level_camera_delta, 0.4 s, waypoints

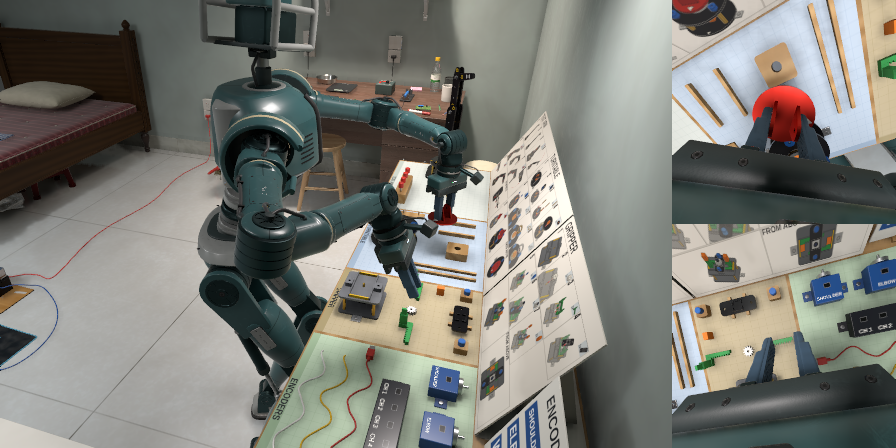R 173 612 828, 40 91 -13, -30 -1 -96, 27. L 312 644 1218, 1 100 -1, -82 0 -58, 32. Base. Camera 1547, 1 49 87, 100 -2 0

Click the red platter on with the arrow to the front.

R500500500 L431499535501551501491 B500500500
